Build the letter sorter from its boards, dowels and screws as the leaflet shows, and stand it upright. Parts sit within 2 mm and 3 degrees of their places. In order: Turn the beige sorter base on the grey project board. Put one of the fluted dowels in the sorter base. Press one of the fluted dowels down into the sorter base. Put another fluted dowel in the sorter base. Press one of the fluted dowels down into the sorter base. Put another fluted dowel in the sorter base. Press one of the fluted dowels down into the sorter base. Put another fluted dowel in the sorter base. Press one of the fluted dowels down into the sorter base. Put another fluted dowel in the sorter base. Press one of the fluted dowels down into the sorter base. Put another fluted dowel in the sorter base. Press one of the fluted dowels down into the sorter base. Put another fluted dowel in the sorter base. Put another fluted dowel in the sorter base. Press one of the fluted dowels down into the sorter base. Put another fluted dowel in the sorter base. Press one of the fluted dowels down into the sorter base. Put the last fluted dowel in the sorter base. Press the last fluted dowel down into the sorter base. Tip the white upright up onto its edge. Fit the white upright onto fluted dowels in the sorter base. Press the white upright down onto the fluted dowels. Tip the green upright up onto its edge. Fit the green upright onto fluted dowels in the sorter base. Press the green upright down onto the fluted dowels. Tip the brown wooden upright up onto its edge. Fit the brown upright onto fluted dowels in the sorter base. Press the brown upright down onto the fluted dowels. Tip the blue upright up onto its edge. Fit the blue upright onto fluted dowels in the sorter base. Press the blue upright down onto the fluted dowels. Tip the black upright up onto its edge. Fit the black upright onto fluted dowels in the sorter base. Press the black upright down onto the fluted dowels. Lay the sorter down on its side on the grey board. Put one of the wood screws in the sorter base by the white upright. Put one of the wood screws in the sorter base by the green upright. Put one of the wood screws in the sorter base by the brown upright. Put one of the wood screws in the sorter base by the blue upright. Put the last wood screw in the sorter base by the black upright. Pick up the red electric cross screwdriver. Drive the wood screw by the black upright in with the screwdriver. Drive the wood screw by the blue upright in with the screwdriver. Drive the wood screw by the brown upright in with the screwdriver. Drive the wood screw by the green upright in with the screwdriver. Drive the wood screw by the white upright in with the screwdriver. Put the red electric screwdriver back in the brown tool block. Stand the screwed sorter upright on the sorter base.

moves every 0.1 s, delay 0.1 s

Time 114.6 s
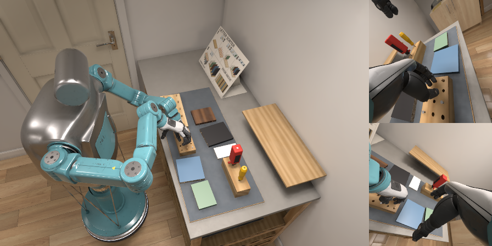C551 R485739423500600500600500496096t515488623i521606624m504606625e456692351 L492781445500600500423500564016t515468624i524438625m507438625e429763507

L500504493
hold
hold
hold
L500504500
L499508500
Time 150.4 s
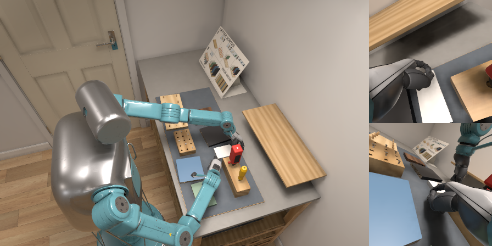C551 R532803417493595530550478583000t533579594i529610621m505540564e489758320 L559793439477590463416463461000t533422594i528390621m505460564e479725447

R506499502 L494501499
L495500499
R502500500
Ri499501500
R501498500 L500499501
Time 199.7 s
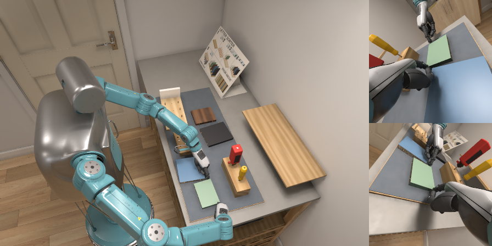C551 R535797352500600500525500597000t532578594i528607623m505540564e469724311 L517797414500600500428500570000t533422594i528393623m505460564e446739477

R499484501i502506498 L500484498i502494497e506488507
R498482501500500500500i503507497 L498481498i502493497e506485509
R497480501i503508497 L496480497i502492497e506483509
R495482500 L494481496e504487508
R492484500i503508497 L492483495i503492497e503492507
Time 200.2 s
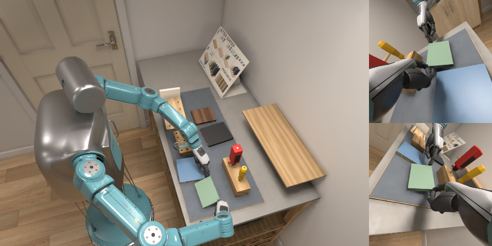C551 R535789351501600499525500597000t532578594i528607622m505540564e467719308 L516789414500600501428500570000t533422594i528392622m505460564e449732481

R490485500501499500500i503508496 L491485494
R488489499501499497500 L489488494500500497500i503492496
R488492499502499494500 L488492494502500494500i503492496
R486496499504499489500i503509496 L486495493503501489500
R485498498506499485500 L485497492504501485500i503491496
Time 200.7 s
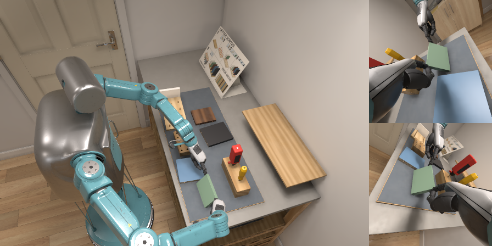C551 R530783350505600500525499597000t532578594i528608622m505540564e461715301 L512783412504600502428502569000t533422594i528392622m505460564e449730486

R484500498507499484500i503509496 L484499492505501483500
R484501499506499485500 L485500492505501484500i504491496
R486501499503499490500 L486500492502501490500
R487500499i503510496 L486500492i504491496
R488500500501499500500 L489499493
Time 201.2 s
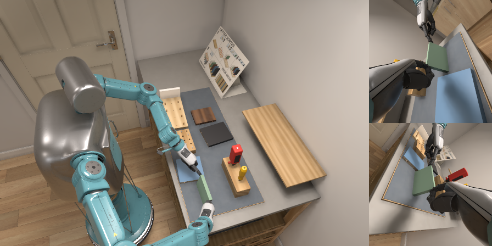C551 R524783347530595508523485596000t532578594i528608622m505540564e448713291 L505782410529595509430514570000t533422594i528391622m505460564e446735490

R490500501 L491499494i504490496
R492500502i504510495 L493499495e501498499
R494500502 L494500495
R496500503
Ri504511495 Li504490495
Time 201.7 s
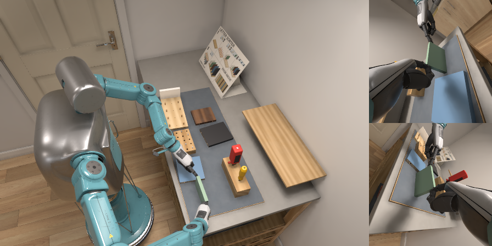C551 R520783346530595508523484596000t532578594i528609622m505540564e445711289 L501783409529595510430515570000t533422594i529390622m505460564e445736491

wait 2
Ri504512495 L499499497
R499500503
R499500502 L499499498
R499500501 L498499498
R499499501 L498499499500501500500
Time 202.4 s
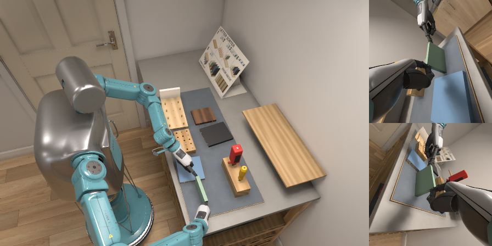C551 R520783346530595508523484596000t532578594i529611621m505540564e445711289 L501783410529595509430515570000t533422594i529389621m505460564e445736491

R500499501i504509495 L499499500i503491495
R500499501 L499499500i502492496
R500500500 L499499500i502494497
R500500499i503508495 L499499501i501495497
R501499498i502507496 L498499502i501496498
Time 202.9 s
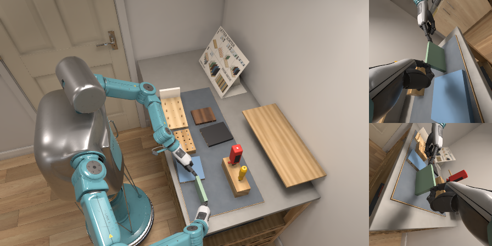C551 R520783345529595509523484596000t532578594i531614620m505540564e445711289 L500783411529595509430515570000t533422594i530386620m505460564e445736492

R502498495 L497498505
R502495493i500501499 L497496507i501496498
R502487493i499496502 L498487507i499503501
R502479494i497493504 L499478506i498507503
R501475496i497493504 L499475504i498507503
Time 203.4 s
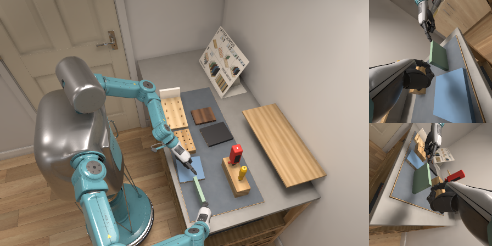C551 R521779342530595509522484596000t532578594i531616618m505540564e444710288 L499779413530595509430515570000t533422594i530384618m505460564e444735495

R501477498 L499478502i499504502
R501486498i499497501 L500486501
R500496499
R500500500
hold
